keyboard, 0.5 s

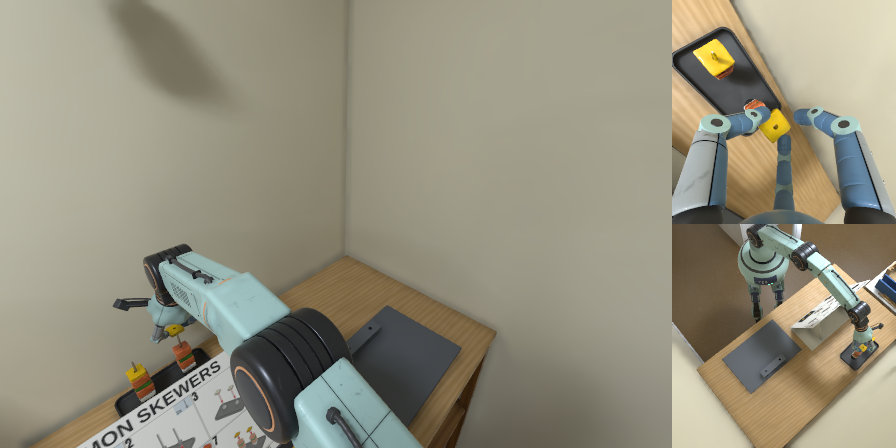R -390 552 541, -37 87 32, 24 -25 94, 32, tips 0 -26 146, 18 11 145, -22 13 146. Base. Camera 738, 0 47 88, 100 0 0

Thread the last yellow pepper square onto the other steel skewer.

> d1 f21 s2 e1 x15
